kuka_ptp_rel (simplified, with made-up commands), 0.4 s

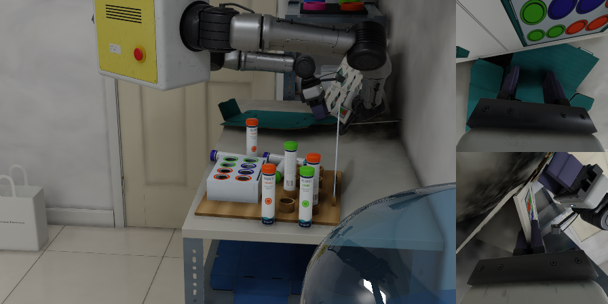R joints 85 49 -129 84 -119 -33 51, 618 -259 973, 61 76 -23, -62 64 46, 3. L joints 63 -7 -74 48 62 -64 -10, 619 -137 915, 17 -33 -93, -88 -48 1, 45. Torso joints 420. Base. Camera -1097 -1388 1528, 67 66 -34, 70 -71 0

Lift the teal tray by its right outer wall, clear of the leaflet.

R: PTP_REL {A1 -0.15, A2 0.03, A3 0.14, A4 0.19, A5 0.19, A6 0.11, A7 -0.29}
R: GRIP(0.0)
L: PTP_REL {A1 -0.83, A2 -0.84, A3 -0.10, A4 -1.92, A5 -0.30, A6 1.18, A7 -0.94}
L: GRIP(44.9)
